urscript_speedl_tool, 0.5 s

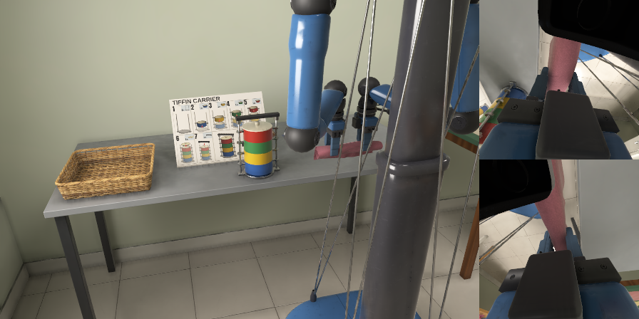R 443 573 1334, 0 100 0, -19 0 98, 28. L 317 573 1307, 0 100 0, 20 1 -98, 42. Base. Camera 715, -2 42 91, 100 4 0

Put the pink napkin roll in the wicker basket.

speedl(in_tool([0.000, 0.000, 0.000, 0.00, 0.00, 0.00]), a=5) # right
rq_move(184) # right
speedl(in_tool([0.000, 0.000, 0.000, 0.00, 0.00, 0.00]), a=5) # left
rq_move(148) # left
set_base([0.000, 0.010, 0.000])
